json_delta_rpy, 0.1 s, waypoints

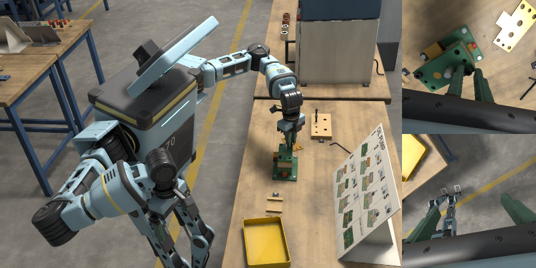R 340 -360 320, -1 0 -100, 0 -100 0, 110. L 404 353 113, 0 0 -100, 40 92 0, 19. Base. Camera 910 -943 1196, -48 65 -59, 85 52 -11

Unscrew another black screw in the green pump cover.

{"right": {"position": {"x": -0.1, "y": 0.4, "z": 0.2}, "rotation": {"roll": 0.0, "pitch": -0.4, "yaw": -0.1}}, "left": {"position": {"x": 0.1, "y": -0.2, "z": 0.5}}, "base": {"forward": 0.2, "left": -0.3, "turn_left": 0.0}}
